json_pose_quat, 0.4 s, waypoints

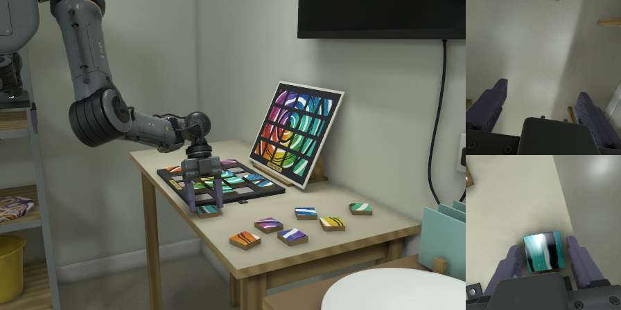R -44 -506 824, -40 4 -91, 10 100 0, 62. L 457 -78 967, 0 0 -100, 0 -100 0, 94. Base. Camera -1032 -129 1246, 88 -40 -26, -42 -91 -1
{"right": {"position": [-0.044, -0.506, 0.824], "rotation": [0.207, -0.047, -0.977, -0.010], "gripper": 0.062}, "left": {"position": [0.457, -0.078, 0.967], "rotation": [0.000, -1.000, 0.000, 0.000], "gripper": 0.094}, "base": [0.000, 0.000, 0.000]}

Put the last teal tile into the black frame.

{"right": {"position": [-0.044, -0.506, 0.823], "rotation": [0.207, -0.046, -0.977, -0.008], "gripper": 0.044}, "left": {"position": [0.456, -0.078, 0.967]}}
